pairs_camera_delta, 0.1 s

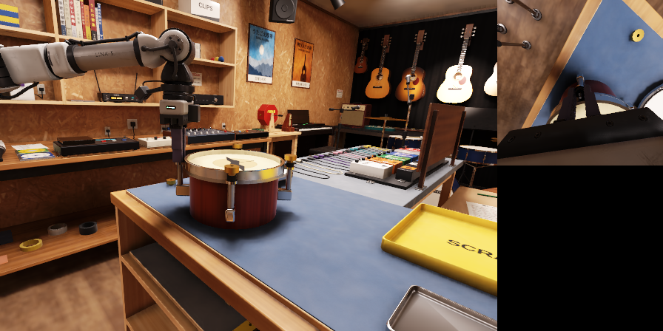R -155 -22 596, -5 97 23, 0 -23 97, 16. Base. Camera 263, 5 -97 -24

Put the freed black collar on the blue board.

position x=+1 y=-12 z=-3 rotation rx=+0.1 ry=+0.0 rz=+0.0 grip=-16 | base forward=+0 left=+0 turn_left=+0.0
